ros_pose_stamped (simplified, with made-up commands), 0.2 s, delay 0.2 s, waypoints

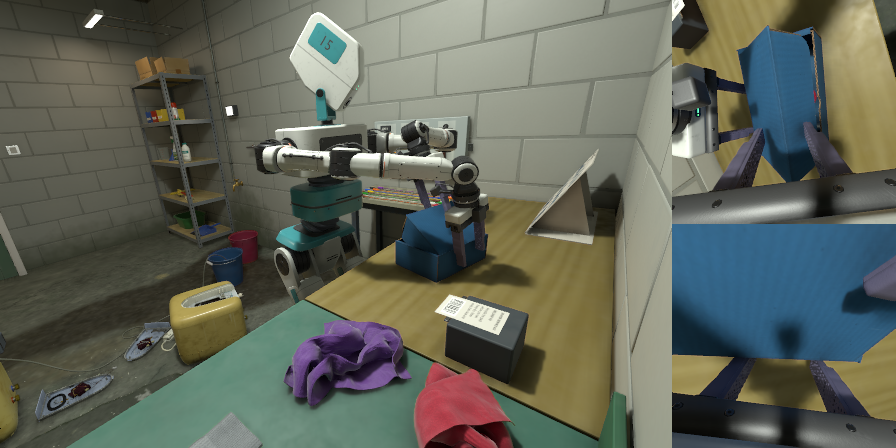R 607 55 51, 3 26 -97, 11 96 26, 80. L 481 85 154, 42 -5 -91, -90 11 -42, 60. Base. Camera 959 -747 437, -72 61 -32, 66 75 -6
right_pose: {position: {x: 0.6073, y: 0.0550, z: 0.0515}, orientation: {x: 0.058, y: 0.990, z: 0.130, w: 0.008}}
right_gripper: {position: 0.0804}
left_pose: {position: {x: 0.4808, y: 0.0846, z: 0.1543}, orientation: {x: -0.648, y: 0.731, z: -0.160, w: 0.143}}
left_gripper: {position: 0.0601}
base: {forward: 0.0000, left: 0.0000, turn_left: 0.000}

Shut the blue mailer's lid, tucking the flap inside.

right_pose: {position: {x: 0.6072, y: 0.0549, z: 0.0511}, orientation: {x: 0.058, y: 0.990, z: 0.130, w: 0.009}}
left_pose: {position: {x: 0.4808, y: 0.0846, z: 0.1360}, orientation: {x: -0.648, y: 0.730, z: -0.162, w: 0.145}}
left_gripper: {position: 0.0596}
base: {forward: -0.0003, left: 0.0000, turn_left: 0.000}
